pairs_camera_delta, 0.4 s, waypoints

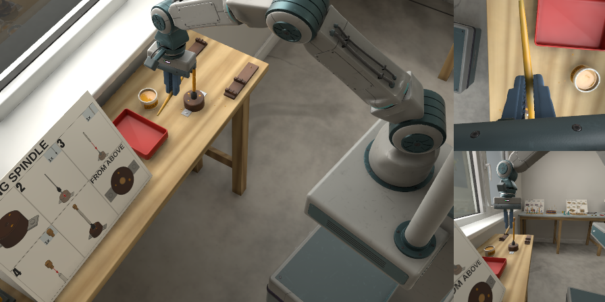R -139 -159 1437, -5 66 75, -92 -32 22, 9. Base. Camera 1276, -1 -56 -83

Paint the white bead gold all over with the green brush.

position x=+0 y=+6 z=+9 rotation rx=+0.0 ry=-0.4 rz=+0.3 grip=-9 | base forward=+1 left=+0 turn_left=+0.0
